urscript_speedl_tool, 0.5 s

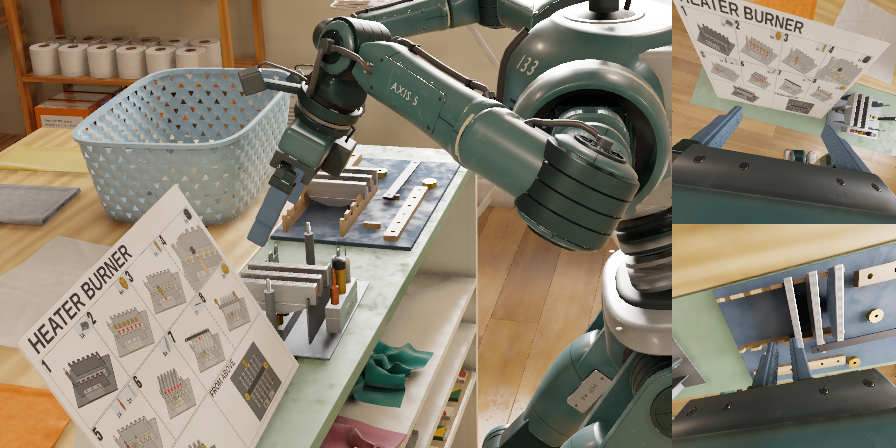R -29 676 1846, 0 100 0, 30 1 96, 17. L -92 479 1141, -46 88 11, 25 1 97, 110. Base. Camera 792, -2 40 92, 100 5 0

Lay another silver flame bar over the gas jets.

speedl(in_tool([0.004, 0.036, 0.068, 0.00, 0.00, 0.00]), a=5) # right
rq_move(215) # right
speedl(in_tool([0.000, 0.000, 0.000, 0.00, 0.00, 0.00]), a=5) # left
rq_move(0) # left
set_base([0.000, 0.000, 0.000])
